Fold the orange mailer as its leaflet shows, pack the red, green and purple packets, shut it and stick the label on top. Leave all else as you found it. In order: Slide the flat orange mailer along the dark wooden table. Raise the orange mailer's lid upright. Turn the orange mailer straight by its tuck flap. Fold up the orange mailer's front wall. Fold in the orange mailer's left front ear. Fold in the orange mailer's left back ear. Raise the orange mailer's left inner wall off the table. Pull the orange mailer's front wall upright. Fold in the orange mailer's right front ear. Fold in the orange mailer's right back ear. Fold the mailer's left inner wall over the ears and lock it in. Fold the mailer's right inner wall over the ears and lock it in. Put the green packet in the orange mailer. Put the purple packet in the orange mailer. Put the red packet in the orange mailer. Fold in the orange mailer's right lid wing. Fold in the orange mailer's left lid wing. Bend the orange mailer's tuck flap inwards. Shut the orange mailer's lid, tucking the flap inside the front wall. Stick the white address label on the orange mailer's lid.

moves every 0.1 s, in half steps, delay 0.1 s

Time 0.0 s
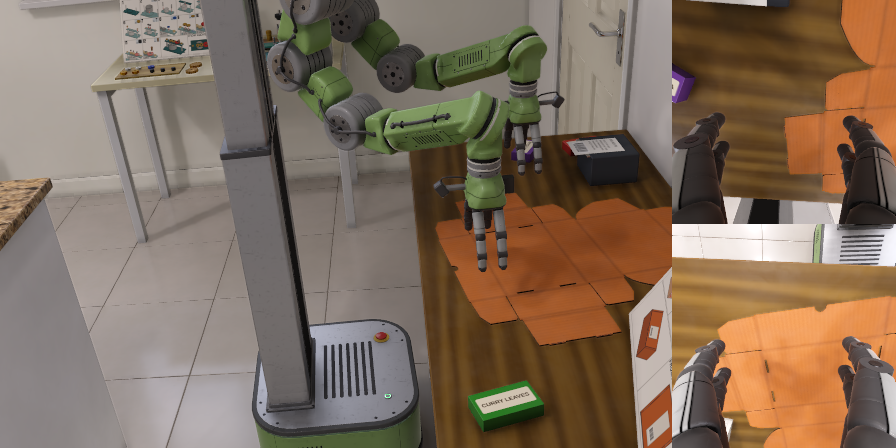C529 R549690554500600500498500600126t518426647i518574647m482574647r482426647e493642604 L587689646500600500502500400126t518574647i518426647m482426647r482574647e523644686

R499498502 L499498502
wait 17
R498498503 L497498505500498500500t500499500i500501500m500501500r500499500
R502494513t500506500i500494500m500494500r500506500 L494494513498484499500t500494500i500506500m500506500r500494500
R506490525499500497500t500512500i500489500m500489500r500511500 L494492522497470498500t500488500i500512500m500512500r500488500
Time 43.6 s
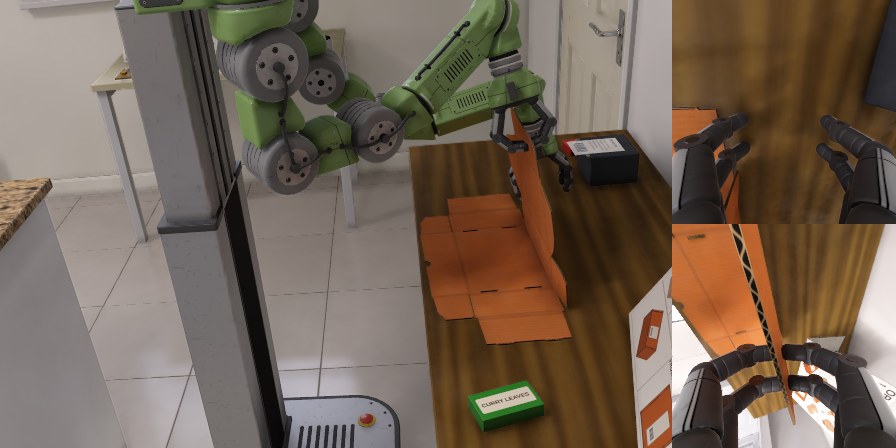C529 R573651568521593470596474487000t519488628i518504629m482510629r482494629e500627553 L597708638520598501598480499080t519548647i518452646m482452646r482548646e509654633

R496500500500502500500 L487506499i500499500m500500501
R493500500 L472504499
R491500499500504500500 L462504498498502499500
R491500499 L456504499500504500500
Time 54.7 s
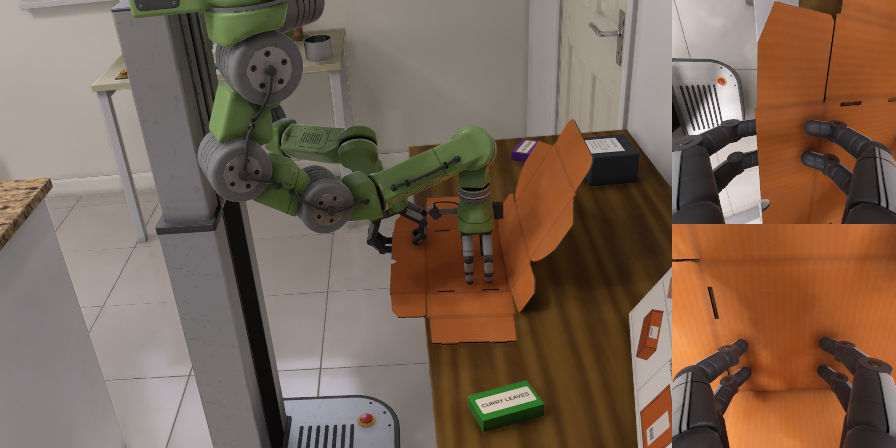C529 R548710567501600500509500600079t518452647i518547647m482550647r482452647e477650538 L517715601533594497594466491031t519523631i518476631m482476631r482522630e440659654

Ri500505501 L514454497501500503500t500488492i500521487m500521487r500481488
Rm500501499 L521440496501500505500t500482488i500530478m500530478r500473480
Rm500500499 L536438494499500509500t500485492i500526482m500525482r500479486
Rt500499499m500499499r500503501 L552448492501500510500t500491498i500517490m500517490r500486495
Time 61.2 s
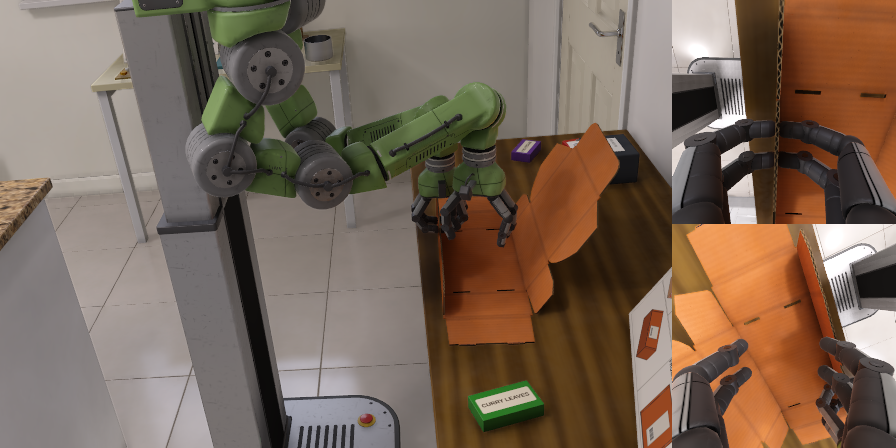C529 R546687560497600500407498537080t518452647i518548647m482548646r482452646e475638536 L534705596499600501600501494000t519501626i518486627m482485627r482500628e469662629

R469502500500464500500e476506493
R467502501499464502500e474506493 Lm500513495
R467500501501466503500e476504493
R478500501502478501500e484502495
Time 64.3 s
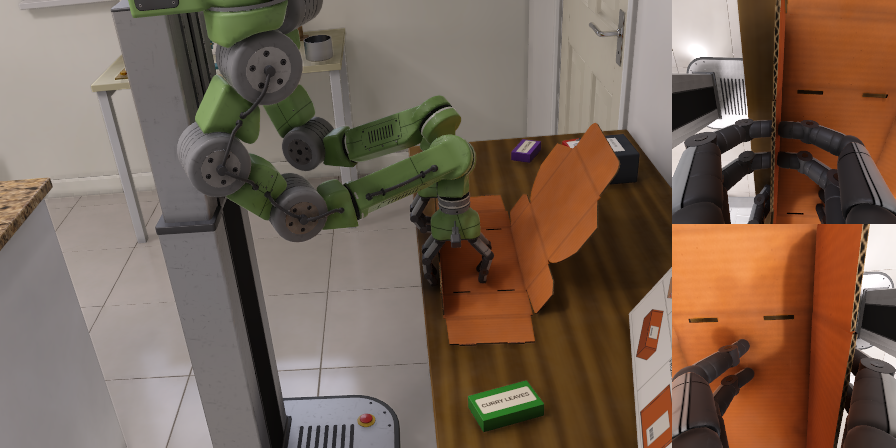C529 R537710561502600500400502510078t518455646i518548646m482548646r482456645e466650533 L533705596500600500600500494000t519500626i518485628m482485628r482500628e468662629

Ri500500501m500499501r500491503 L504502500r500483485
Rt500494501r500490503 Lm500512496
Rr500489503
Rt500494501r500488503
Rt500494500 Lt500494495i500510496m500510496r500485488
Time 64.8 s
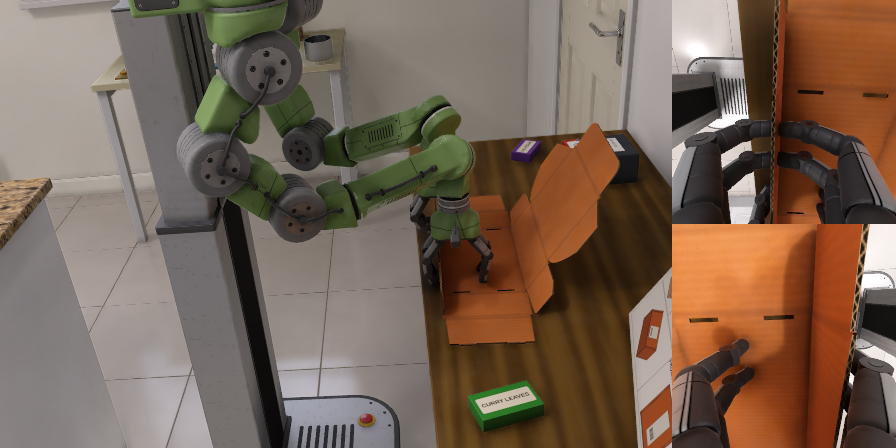C529 R537710561502600500400502510080t518452647i518548647m482548647r482456646e465650533 L533705596500600501600500494000t519500626i518485628m482485628r482500628e468662629

Rr500487502 Lt500498498i500504499m500505499r500493496
Rr500486502 Lt500501500i500500501m500501500r500501500
Rt500502499r500485502 Li500499500m500499500
Rt500504500r500484502 Lt500502500i500498500m500498500r500502500
Rm500499500r500483502 L507504500500500500500t500502500i500498500m500497500r500502500
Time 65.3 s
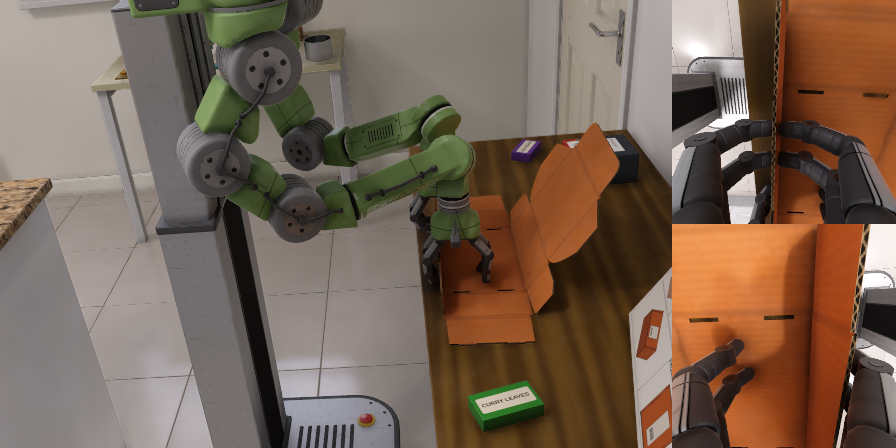C529 R537710561502600501400502510083t518449647i518548647m482548647r482456646e465651533 L533705596500600501600500494001t519502626i518484629m482484628r482501629e468662629

Rt500502500r500482502 Lt500505500i500495500m500495500r500505500
Rr500481502 L506502501t500515503i500489501m500489501r500516501
Rr500480501 Lt500515504i500487501m500488501r500517501
Li500493501m500493501
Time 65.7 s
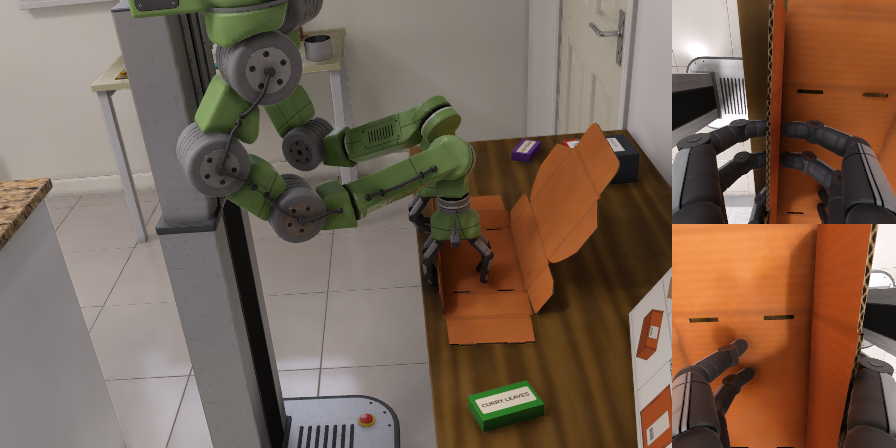C529 R537710561502600501400502509080t518452647i518548647m482548647r482456646e465651533 L534705596500600501600500494019t519512628i518477629m482476629r482510629e468662629

Rr500479500 Lt500505501i500499501m500500501r500507501
Rr500479500 Lt500502501i500504501m500504501
Rr500478500 Li500505501m500505501
Rm500500499 L505504503i500505500m500505500
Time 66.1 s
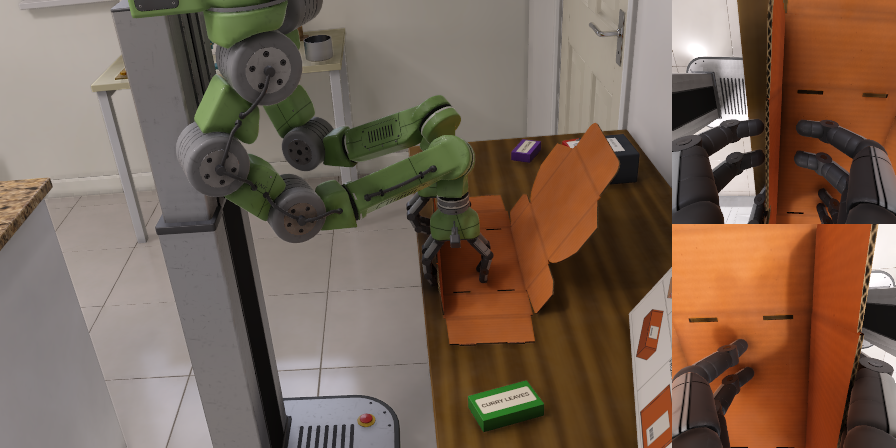C529 R537710561502600501400502509079t518452647i518547647m482548647r482455646e465651533 L533705596500600501600500494030t519520630i518474630m482474630r482520630e468662629

Rr500478500 L506506506i500505500m500505500
Ri500502500 L505508519501500498500m500504500
Rr500477500 L504510535502502497500
L503510556502502497500
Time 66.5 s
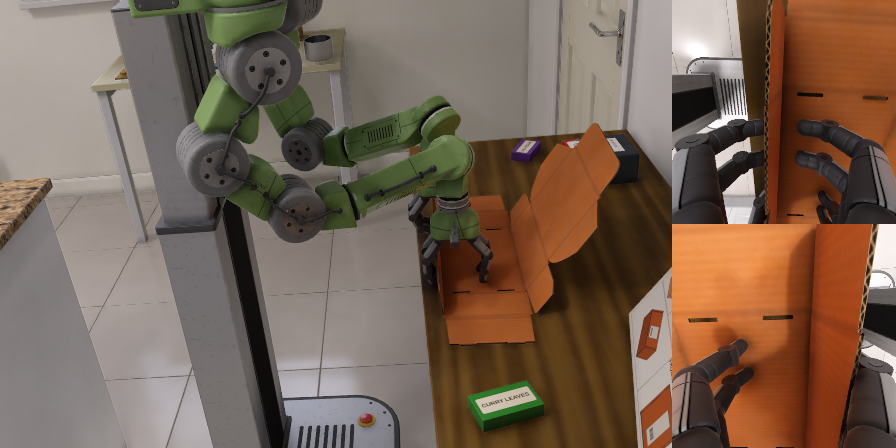C529 R537710561502600501400502509079t518452647i518547647m482548646r482455646e465651533 L533706598501600501600499494024t519520631i518479630m482479630r482520630e466663630

Rr500476499 L506510571503502495500
Rm500500501 L505512580
Rr500476499 L504514585505502496500
Ri500503501r500476499 L507514581505502496500
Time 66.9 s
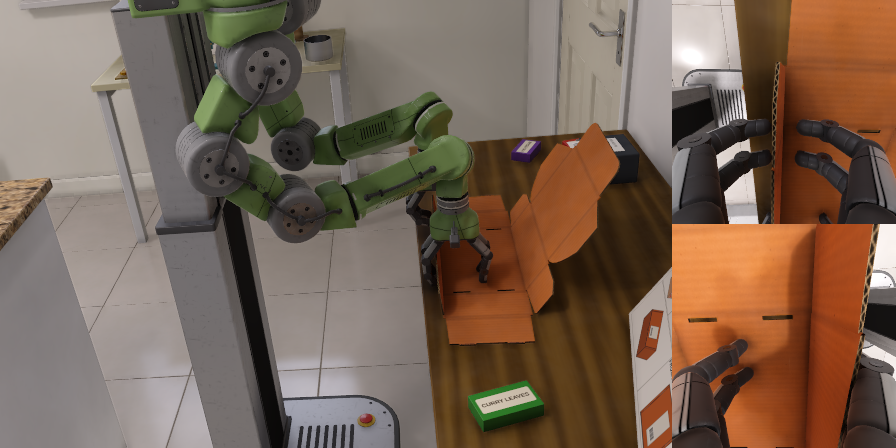C529 R537710561502600501400502509079t518452647i518547646m482548646r482454646e465651533 L533707613504600502600496493024t519520631i518480630m482480630r482520630e459663632

L507512572505502496500
L509508555503502495500
Ri500503501 L510506537
L535504516
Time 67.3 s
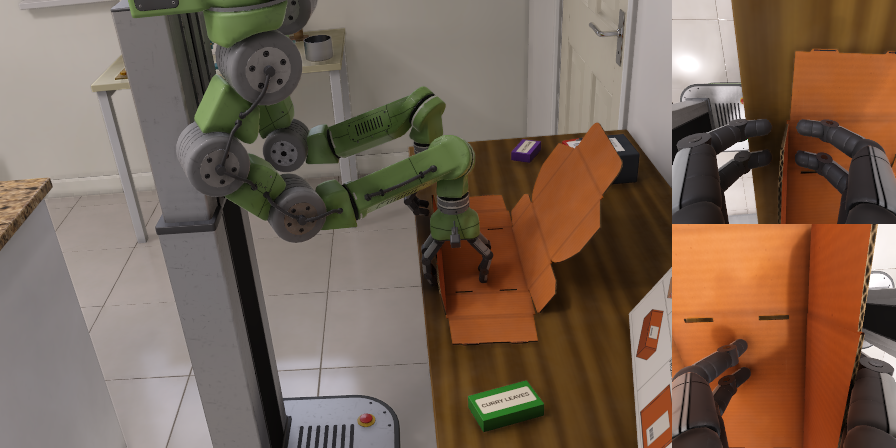C529 R537710561502600501400502509080t518452647i518547646m482548647r482451646e465650533 L534709627508600504599493491024t519520631i518480630m482480630r482520630e455663631

Rr500480500 L564502499501500503500
Rr500481500 L576502479499500509500
L573502465496500514500
L564508450494500513500m500501500
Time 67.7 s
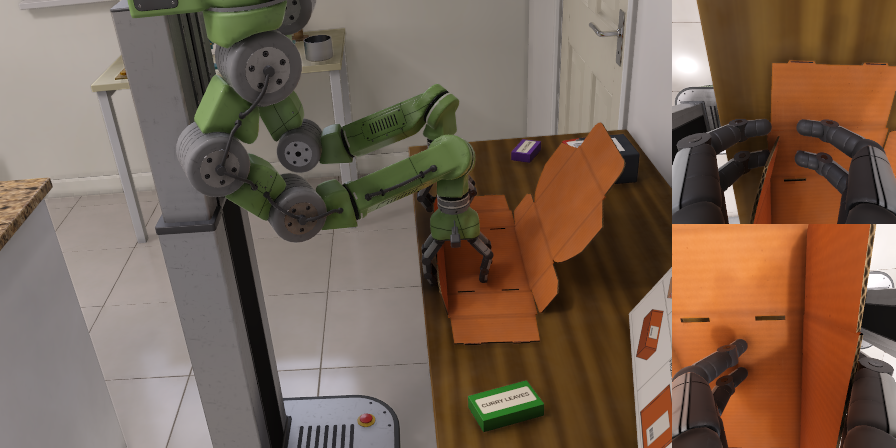C529 R537710561502600500400502509082t518451646i518549647m482548647r482442646e466650533 L545709625504600504600496491024t519520631i518480630m482479631r482520630e471663630

Rt500508500i500491500m500490500r500512501 L553514441
Rt500516499i500478498m500479498r500526500 L533516434498500503500m500502500
Rt500524497i500466495m500467495r500540497 L518512429
Rt500523497i500469495r500539497 L503508429
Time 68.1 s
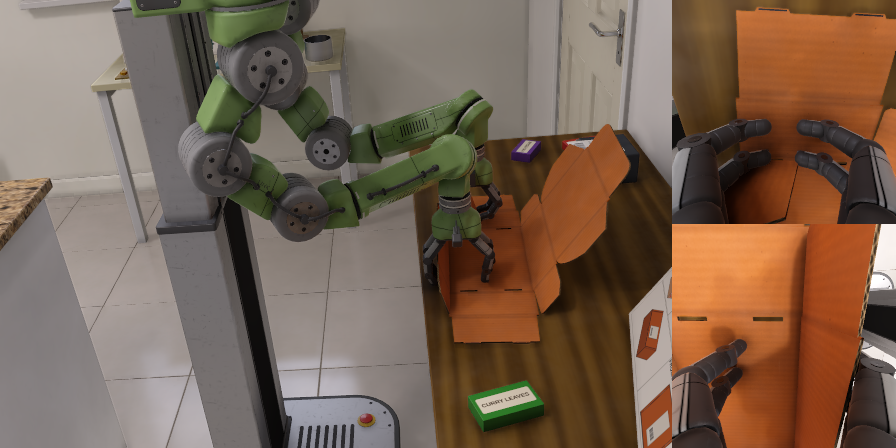C529 R539710561502600500400502509070t518454646i518540646m482538646r482444646e466650533 L554712613499600501600501491024t519520631i518480630m482479631r482520630e481663627

Rt500514500i500488499m500489499r500528500 L492504429
Rt500502501i500496500m500497500r500516501 L495498474
Rt500494502i500502501m500503501r500509502 L510494530
Rt500492502i500505501m500506501r500506502 L522484572m500499500
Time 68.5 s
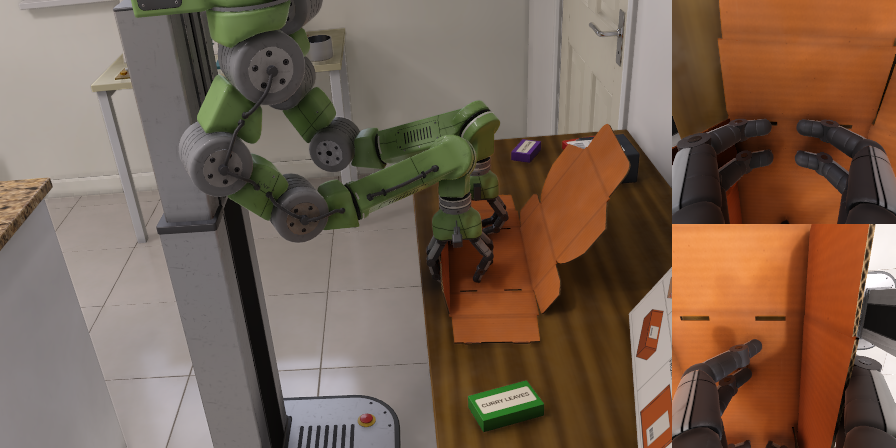C529 R538710561503600500400503509047t518468645i518532645m482531645r482453645e466651533 L553712604499600501600501491024t519520631i518480630m482481631r482520630e482662626

Rt500490502i500507501m500508501r500504502 L524476587
Rt500493499i500504498m500505498r500506501 L517480564
Ri500504498m500505498r500505501 L508490529500500500500
Rt500493499i500503498r500505502
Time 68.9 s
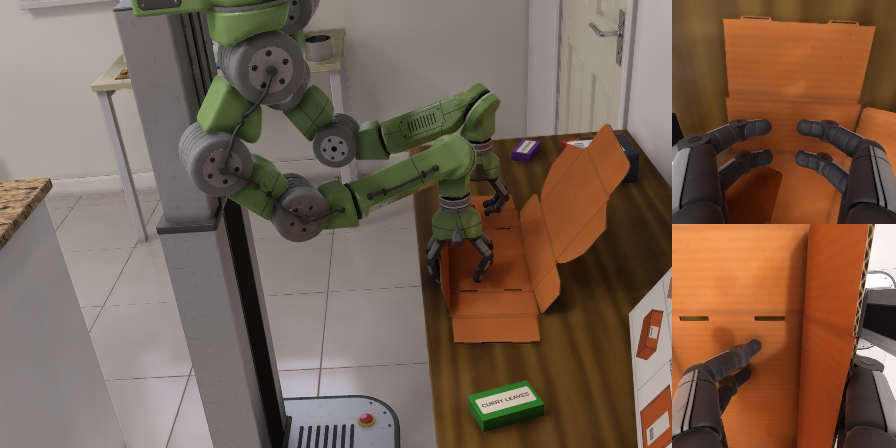C529 R538711562502600500400502509054t518466644i518535645m482535645r482452644e465651533 L557708619499600500600501491024t519520631i518480630m482481631r482520630e483661628

Rt500496499i500502498m500502498
Rt500496499i500502499m500502499r500505503 L503502499
hold
Rt500495504i500506504m500506504
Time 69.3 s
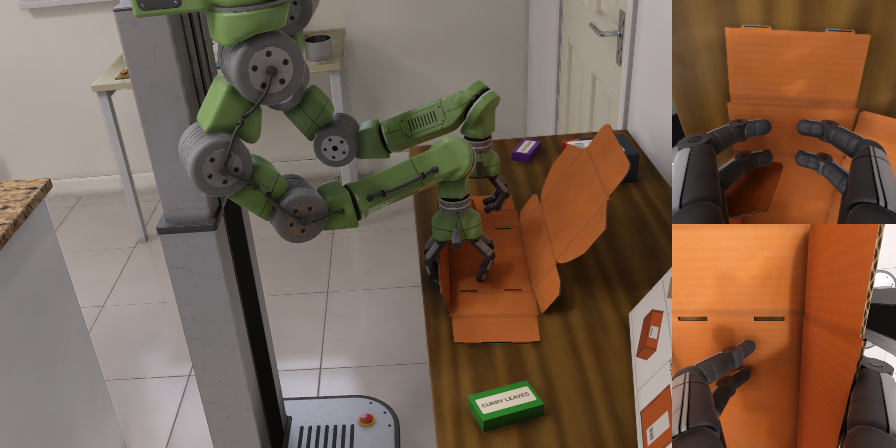C529 R538711561503600501400503509062t518461643i518538643m482538643r482452643e465651533 L557708619499600501600501491024t519520631i518480630m482481631r482520630e483661628

Rt500492504i500512505m500509504r500501504
Rt500492503i500512504m500508503
Rt500491502i500514503m500509502r500500503
Rt500491502i500513502m500508501r500501503
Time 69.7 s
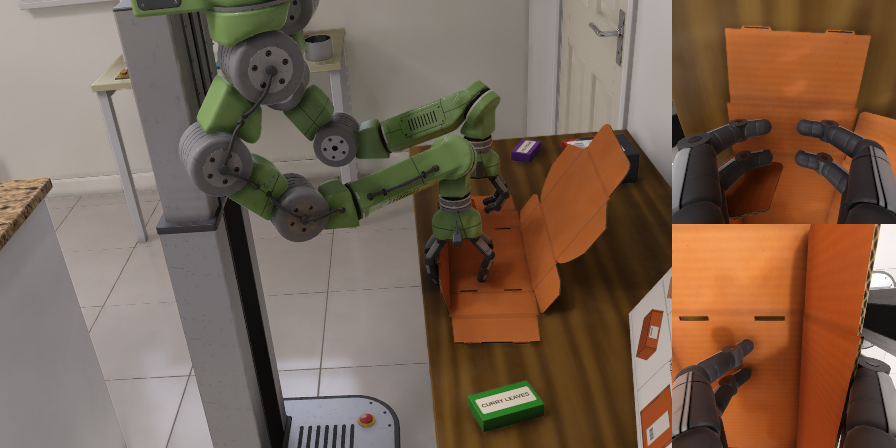C529 R538710562502600500400502509069t518458646i518543646m482544646r482452645e466650533 L557708619499600501600501491024t519520631i518480630m482481631r482520630e483661628

Rt500490501i500513501m500507500r500501503
Ri500513501m500504500r500501503
Rt500491500i500512500m500499500 L524484507
Rt500498500i500512500m500497500 L556454520497502501500
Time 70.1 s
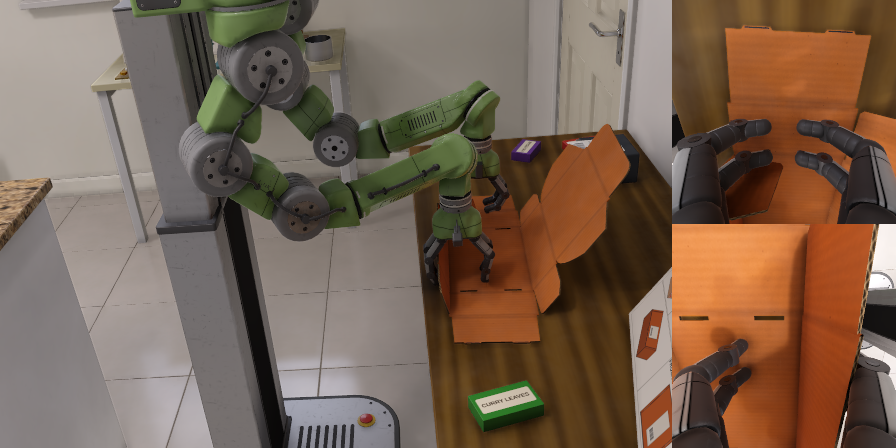C529 R538710561502600500400501509082t518449647i518546648m482551647r482452646e466650533 L557707619499600501600501491024t519520631i518480630m482481631r482520630e484661628

Rt500503500 L582438527493502500500
Rt500505500i500511499 L593442529490502501500
Rr500500503 L593458524492502502500
Ri500508499 L588476517492504502500
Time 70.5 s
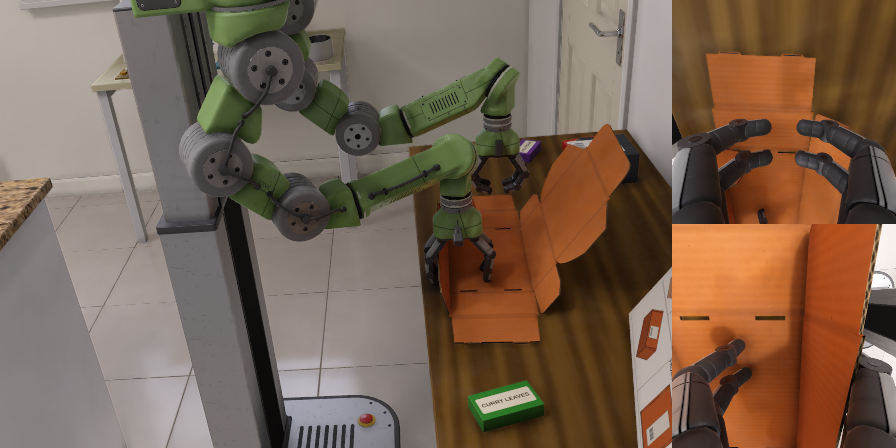C529 R538710561502600500400502509085t518450647i518550647m482549647r482453646e466650533 L571697623499600496599501490024t519520631i518480630m482481631r482520630e498655629

Ri500504500r500499503 L581510505491502499500
Ri500501500 L575546497491500499500
Ri500499500 L543568491494500499500
Rt500502500i500498500 L502572489
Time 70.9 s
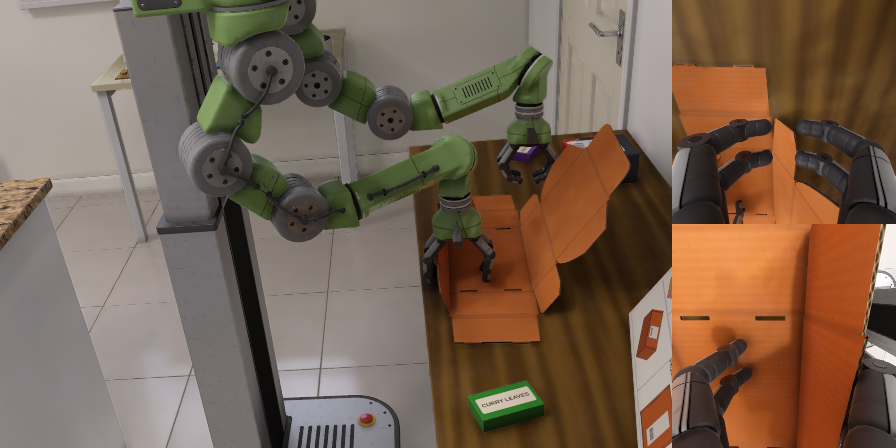C529 R538710561502600501400502509088t518451647i518555647m482548647r482453646e465650533 L589700625497599490599502488024t519520631i518480630m482481631r482520630e515649631

Ri500497500r500498503 L465562492
Rt500502499i500495500 L447546498
Ri500494500 L440516498505500499500
Ri500493501m500499500 L436486494512500500500
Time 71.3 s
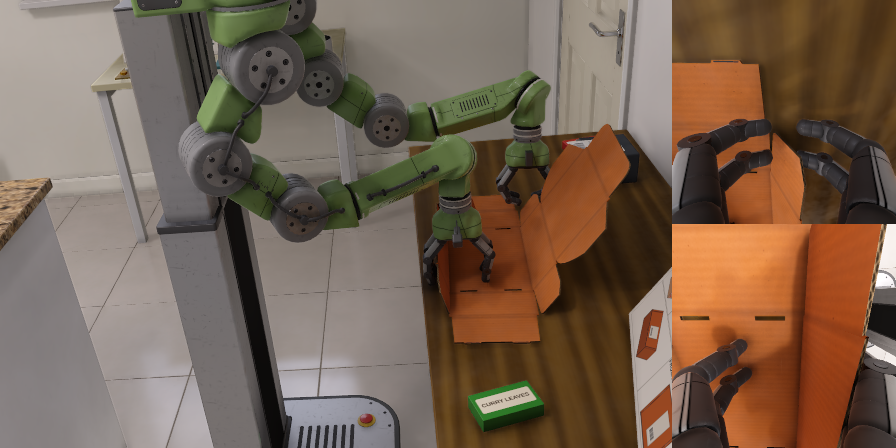C529 R538710561503600501400503509085t518453646i518554646m482548647r482452646e465651533 L582710624498599489599500488024t519520631i518480630m482481631r482520630e505656630

Rt500499500i500493501 L441464478514500499500
Ri500493501 L449458461514500499500r500499500
Ri500493501 L463464445512500500500
Ri500492501 L476474432
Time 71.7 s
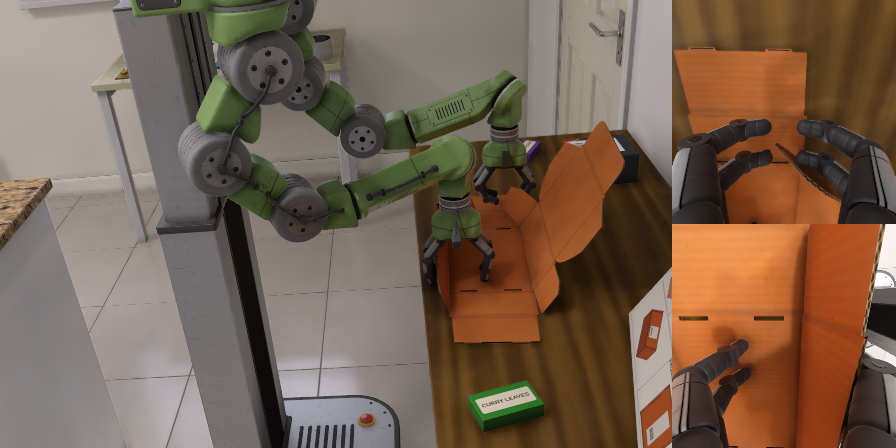C529 R538710561502600501400502509083t518453646i518551646m482547647r482451646e465651533 L570703619500600499599500488024t519520631i518480630m482481631r482521631e495658627

L490492424r500498499
Ri500492500r500500503 L502510424
Ri500491500m500501500 L515528434
L524540449
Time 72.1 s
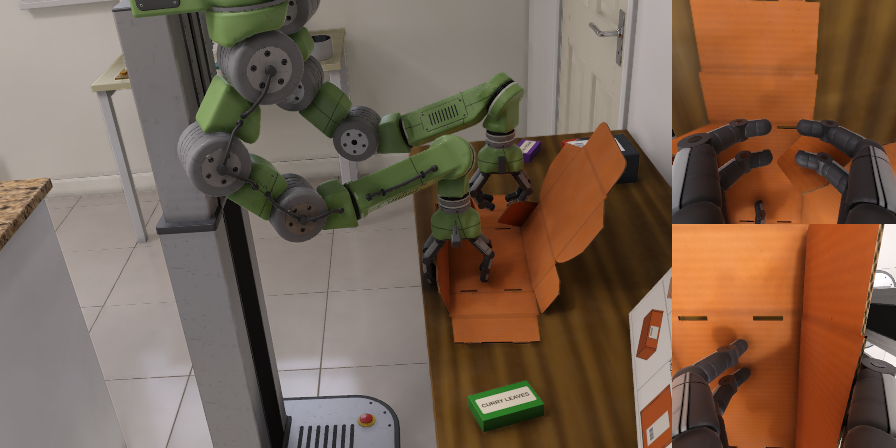C529 R538710562502600501400502509082t518452646i518550646m482547647r482451646e465651533 L567701606500600501599500488024t519520631i518480630m482481631r482520630e495657623

Ri500493501 L523536470
Rr500501503 L515520488
Ri500495501 Lr500500501
Lr500501501
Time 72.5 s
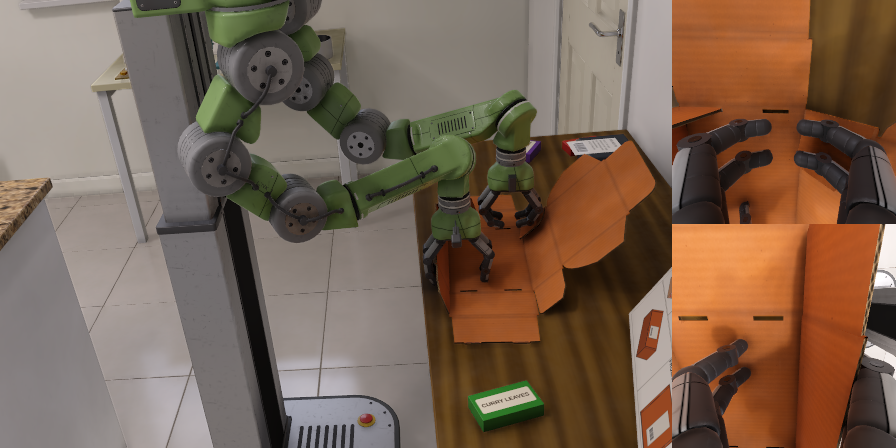C529 R538710561503600501400502509079t518452646i518547646m482548646r482451646e465651533 L571707599499600501599501488024t519520631i518480630m482481631r482519630e499658620

hold
Ri500496501
L504490505t500504500i500496500m500495500r500506500
L505458522t500510501i500491500m500490500r500513500
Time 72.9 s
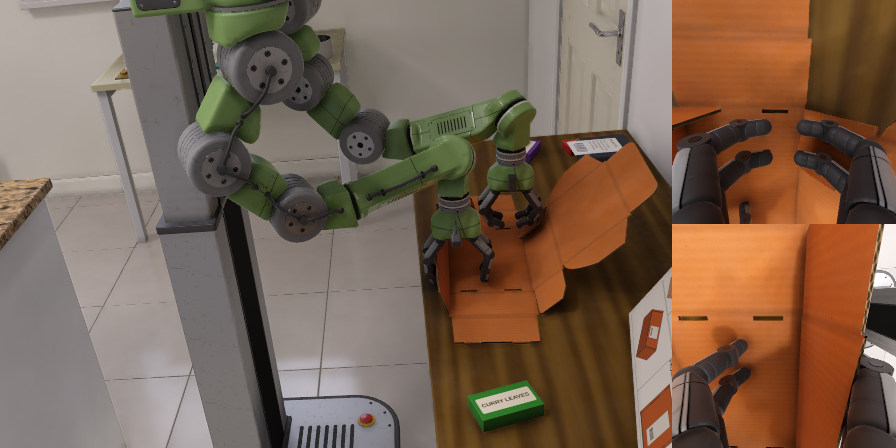C529 R538710562503600501400502509079t518452646i518547646m482548647r482451646e465651533 L570707599499600500599501488024t519520631i518480630m482481631r482519631e499658620

Rr500501503 L505428534t500512500i500489500m500488500r500517500
Ri500497501 L504414535r500515499
Rr500502503 L501422533502496501500r500509499
L498450534502482501500r500499500
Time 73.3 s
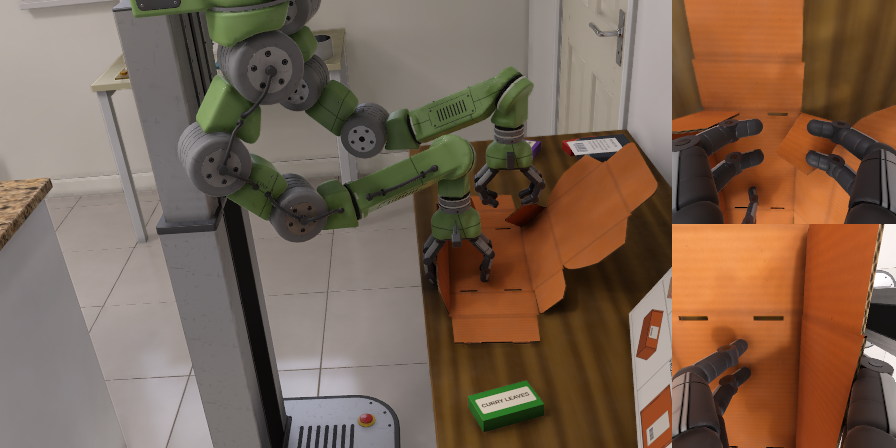C529 R538710562502600501400502509079t518452646i518547646m482548647r482451646e465651533 L571692605500600500599500489046t519532631i518469631m482469631r482536630e500652622

L495480535501470503500
L492494535501464503500r500495501
Ri500498501 L490496536502464501500r500497500
L487496537500464500500
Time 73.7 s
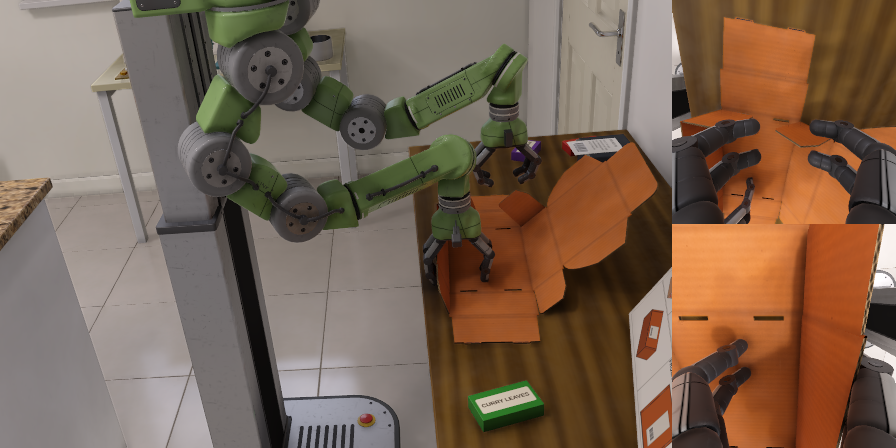C529 R538710561502600501400502509079t518452646i518547647m482548647r482452646e465651533 L569687613499600501600501509048t519532631i518468631m482468631r482533631e498651625

L484496537500462500500
L484496535502462501500
L485500533501464503500
Ri500498501 L487500532502464501500
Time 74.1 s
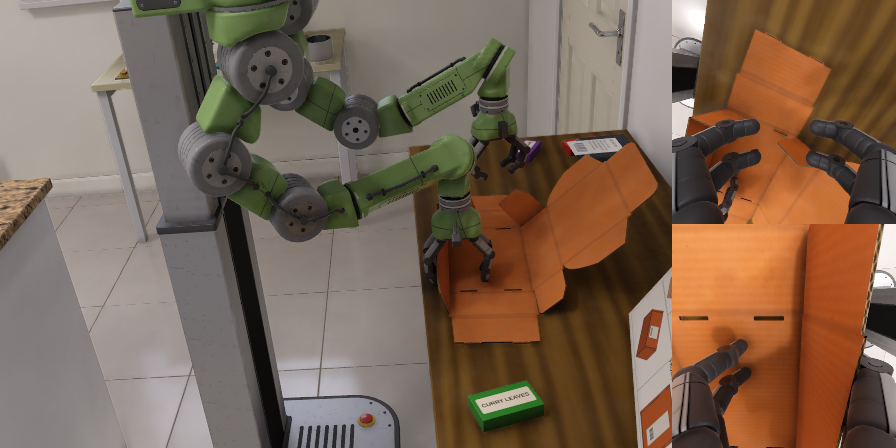C529 R538710561502600501400502509079t518452646i518547647m482548647r482452646e465651533 L565686620500600501594500535048t519532631i518468631m482468631r482532630e494651627

Ri500499501 L491502530500464500500
Rr500502503 L495502527499464502500
L499502525498464503500
L502504524498464503500
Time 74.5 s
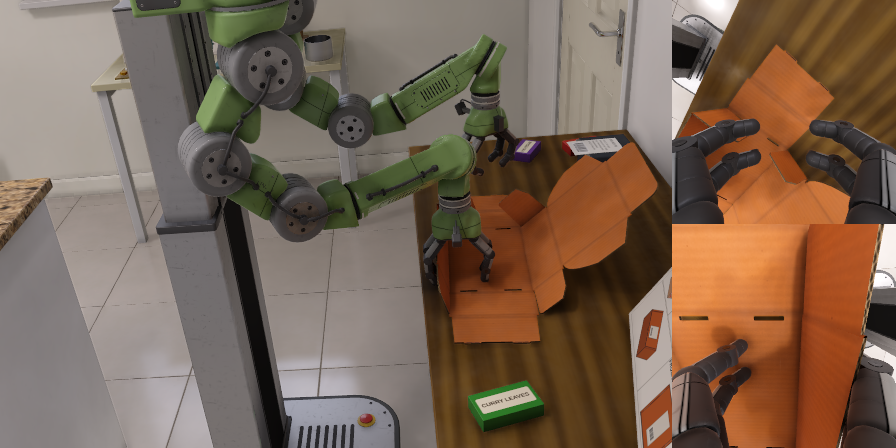C529 R538710561502600501400502509079t518452646i518547647m482548647r482452646e465651533 L562686626499600500581501558048t519532631i518468631m482468631r482532630e492651629

L502508524495464504500
L503510523495464504500
Ri500500501 L504512521495464504500
L502516520495464504500
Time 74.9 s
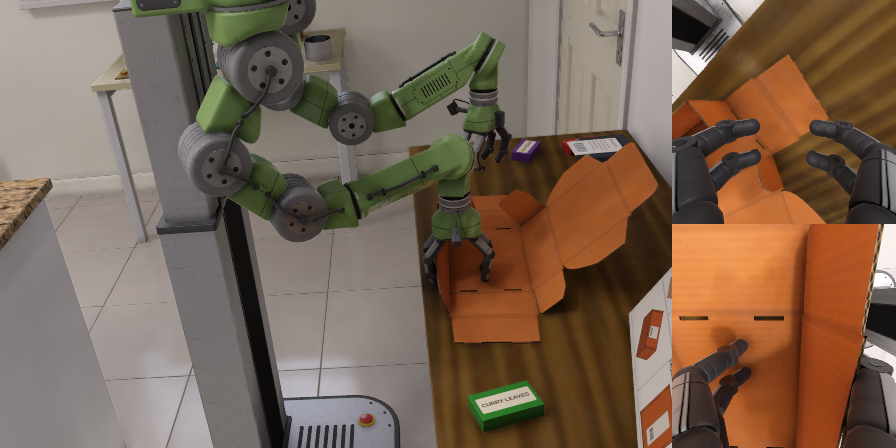C529 R538710561502600501400502509079t518452646i518547647m482548647r482452646e465651533 L562687631497600496564505577048t519532631i518468631m482468631r482532630e492651631

L502518520495464504500
L502520520493464503500
L501524517493464503500
Ri500500501 L501526517495464504500
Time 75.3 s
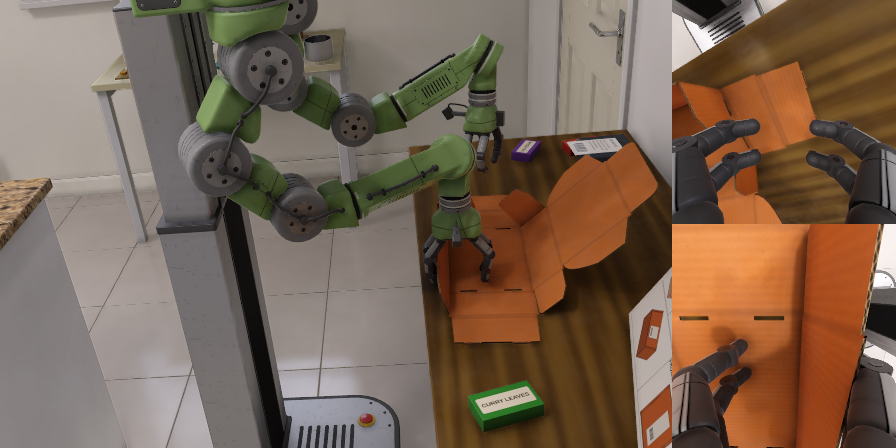C529 R538710561502600501400502509079t518452646i518547647m482548647r482452647e465650533 L562690635497600492545509589048t519532631i518468631m482468631r482532630e492653633

L501530517495464504500
L504532516495464504500
Ri500501501 L502542515495468504500
L503562514
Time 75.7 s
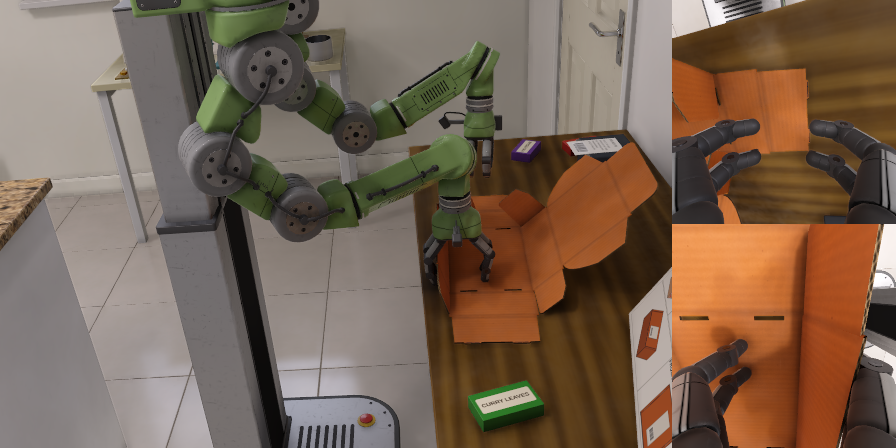C529 R538710561502600501400502509079t518452646i518547647m482548647r482452647e466650533 L561696639497599486517514598048t519532631i518468631m482468631r482532630e492659635

L503570511500494500500
L504544505
hold
L503502499500500500500
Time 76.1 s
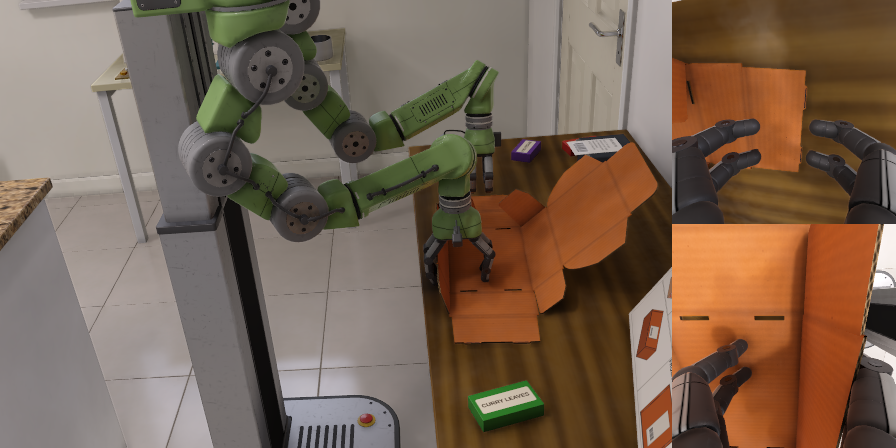C529 R538710561502600501400502509080t518452646i518548647m482548647r482452647e466650533 L561707641497599485512515598048t519532631i518468631m482468631r482532630e490663635

hold
L502508497
Ri500501500 L503522495
L502534492
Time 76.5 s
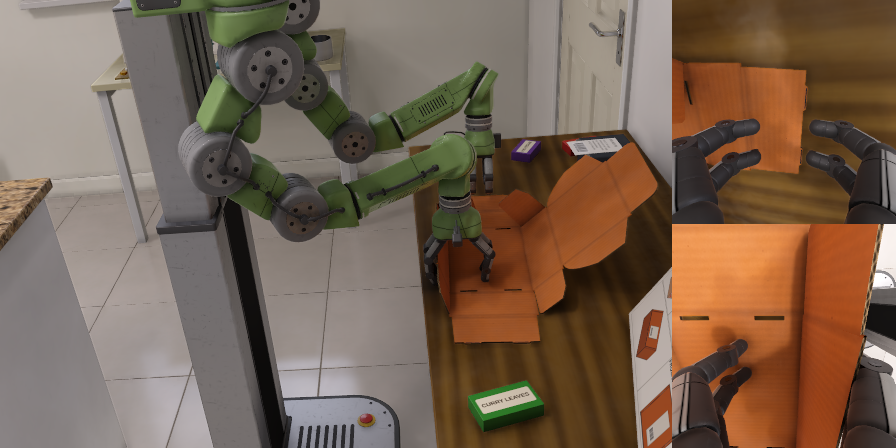C529 R538710561502600501400502509080t518452646i518548647m482548647r482452647e466650533 L561708640497599485512515598048t519532631i518468631m482468631r482532630e490664635

L501534494
Rr500501502 L501526494
L502514489
L500506481
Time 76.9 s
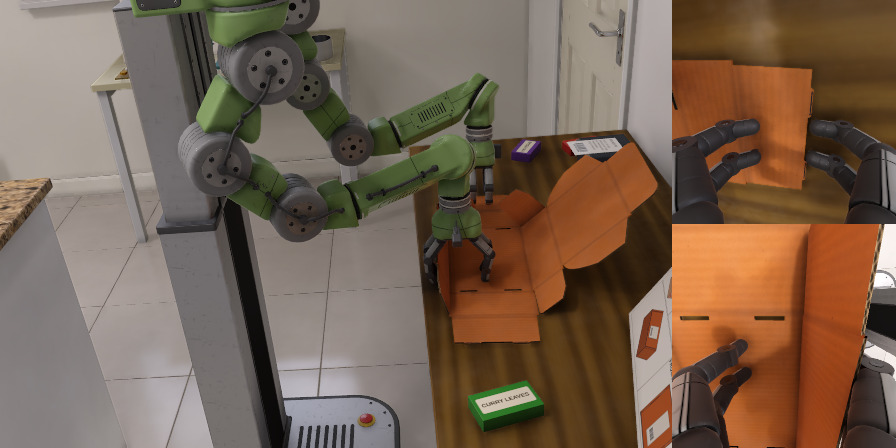C529 R538710561503600501400503509080t518452646i518548646m482548647r482452646e465651533 L561713639497599485512515598048t519532631i518468631m482468631r482532630e489665634

Ri500501501 L499504478
L499498478
Rr500501503 L499488483t499496499
Ri500502501 L499478486496500502500t499493499r500494500
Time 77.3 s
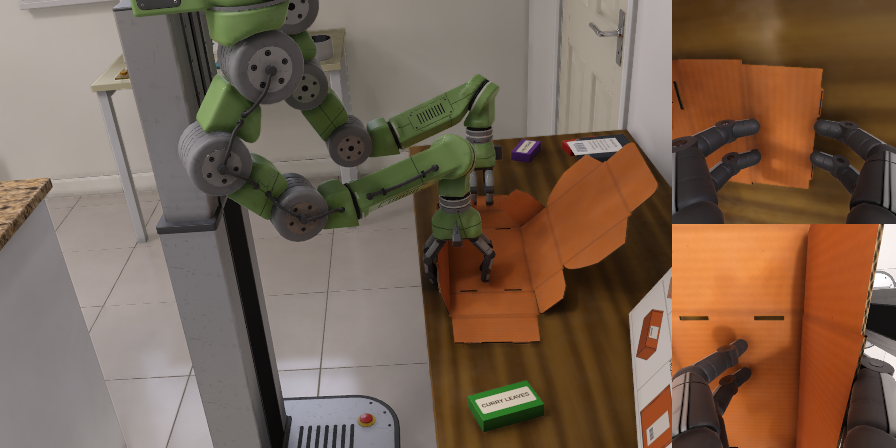C529 R538710562502600500400502509080t518452646i518548646m482548647r482452646e466650533 L561712637498599486512514598054t519538632i518468631m482468631r482538631e488665633

L501468487495500501500t499491498r500492499
L501462479493500500500t500490497r500491499
L500454469492500502500t500489497r500490498
L497452458492500502500t500489496r500490498
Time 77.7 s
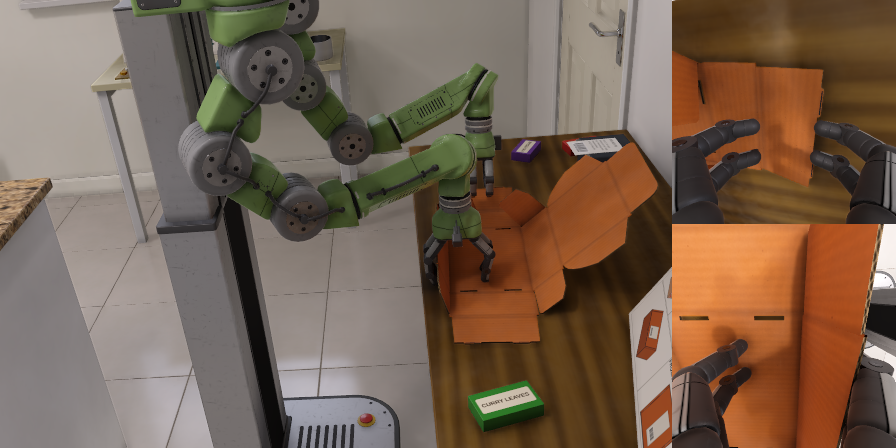C529 R538710561502600500400502509080t518452646i518548647m482548647r482452646e466650533 L561704635498599483511517598053t518537632i518468631m482468631r482536631e490663634

Rr500501503 L497460444t500489496r500489498
L495472443t500489498
L497490458495502504500r500493500
Lt501502502r500496501e494488499
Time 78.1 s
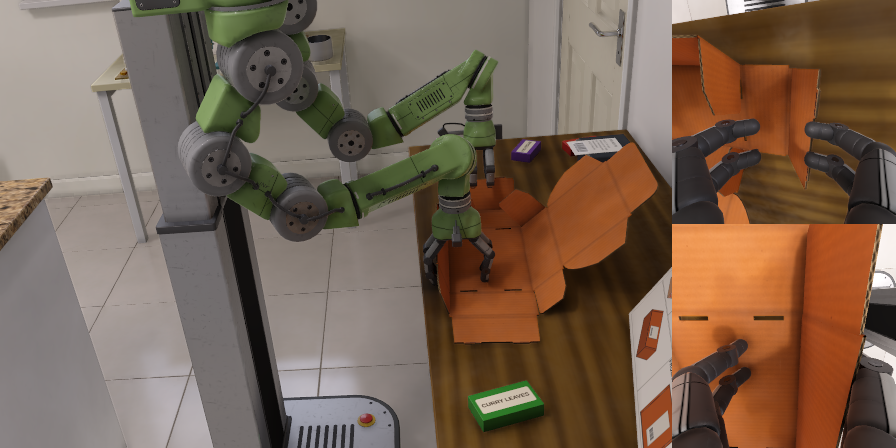C529 R538710561502600501400502509079t518452646i518547647m482548647r482451646e466651533 L559697626497598481511519597041t518525629i518468631m482468631r482527629e489661632

Lt501506502r500503501
Ri500503500 Lr500506501
Lt500504500
Re511506505 L504500512503500499500t500502501i500499501r500504502e499490502
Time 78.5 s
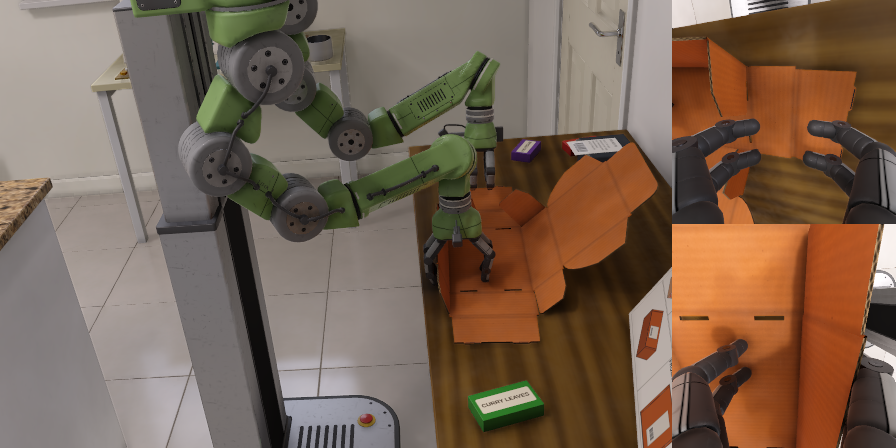C529 R538710561502600501400502509080t518452646i518548646m482548647r482452646e466651533 L560697626497598480512520597047t519531631i518468631m482468631r482530630e490660632

L509502543507500500500r500502501
Ri500503501 L511508566508500498500
L511526570507500500500
L509538555
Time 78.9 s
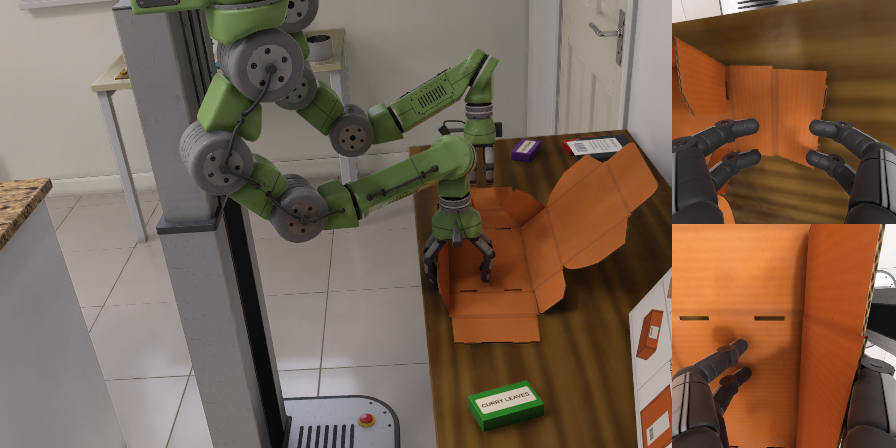C529 R538710561503600501400502509080t518452646i518548646m482548647r482452646e465651533 L561698635498599484512516598049t519532631i518467631m482468631r482532631e490658633

L506548529
L505542510
Rr500500503 L504524500
L503508499
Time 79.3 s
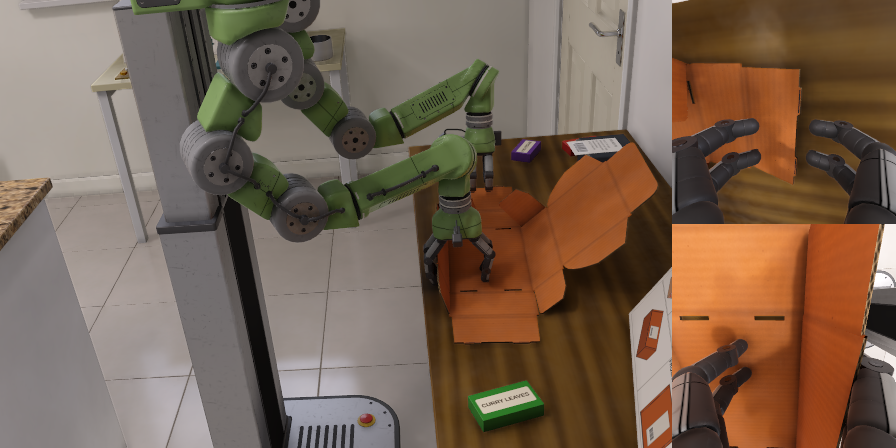C529 R538710561502600501400502509080t518452646i518548647m482548647r482452646e466651533 L562707641497599485512515598049t519532632i518467631m482468631r482532631e490661635

hold
hold
L502516497
L501532494
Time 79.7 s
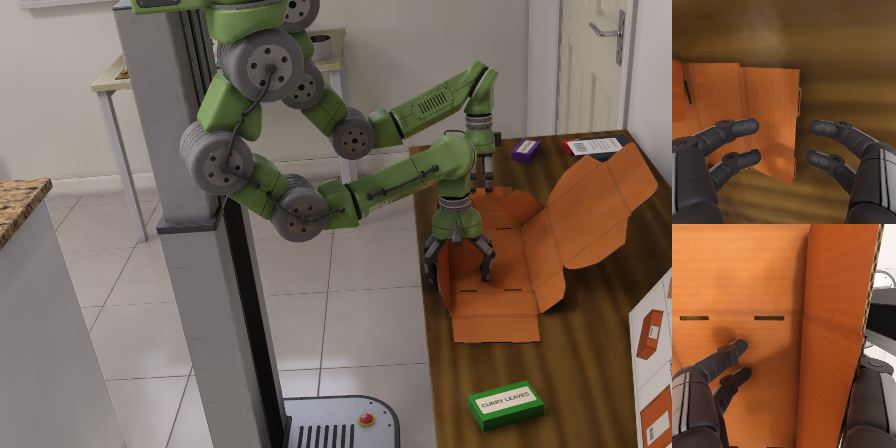C529 R538710561502600501400502509080t518452646i518548647m482548647r482452646e466651533 L561708641497599485512515598049t519532632i518467631m482468631r482532631e490661635

L502534489
L501524487
L501514479
L498506476
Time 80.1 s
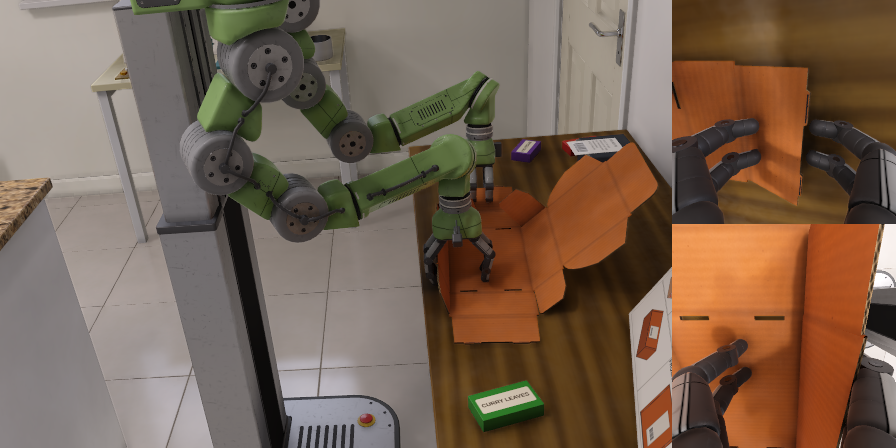C529 R538710561502600501400502509080t518452646i518548647m482548647r482452646e466651533 L561713638497599485512515598049t519532632i518467631m482468631r482532631e489663634

L499494478
L500486484
L504478490497500501500
L502474492496500500500
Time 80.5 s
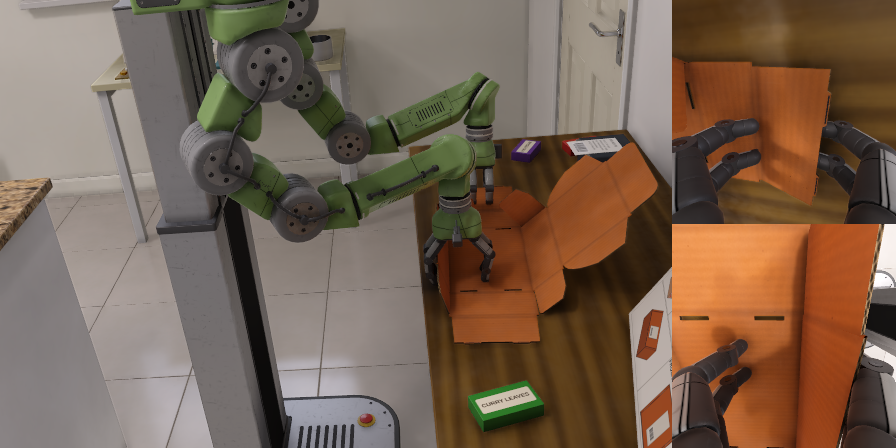C529 R538710561502600501400502509080t518452646i518548647m482548647r482452646e466651533 L561710635497599485512515598049t519532632i518467631m482468631r482532631e488662633

Ri500503500r500499503 L501470491495500501500
L502470489
L502482492
L503494495
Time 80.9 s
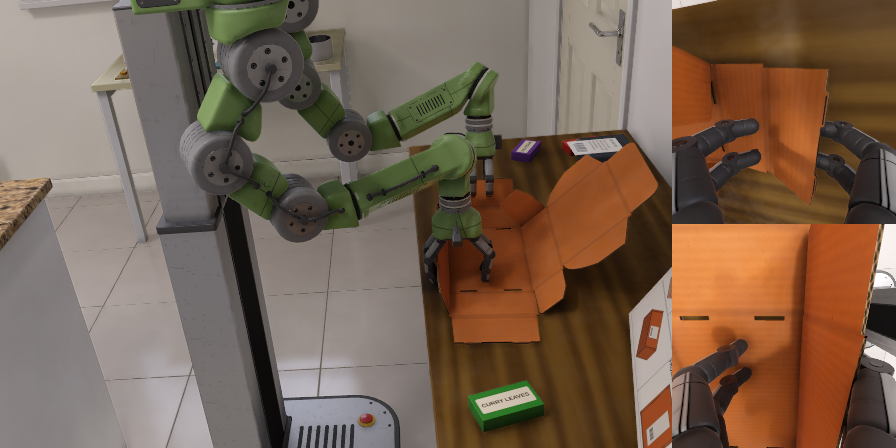C529 R538710561503600501400503509080t518452646i518548646m482548647r482452646e465651533 L560704633497598482512518598049t519532632i518467631m482468631r482532631e489661633

hold
hold
L502486489497500501500
L500472477496500500500
